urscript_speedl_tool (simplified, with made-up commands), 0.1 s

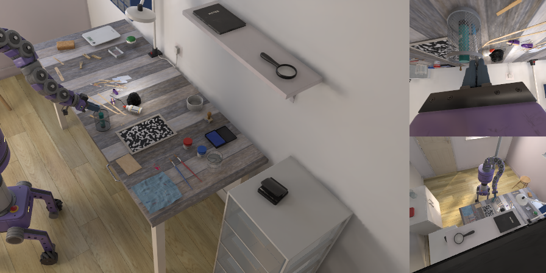R -480 1420 1498, 69 65 32, -50 10 86, 7. Base. Camera 1538, 5 73 68, 100 -6 0

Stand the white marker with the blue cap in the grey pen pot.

speedl(in_tool([-0.006, 0.000, -0.003, 0.00, 0.00, 0.00]), a=5)
rq_move(177)
set_base([0.000, 0.000, 0.00])
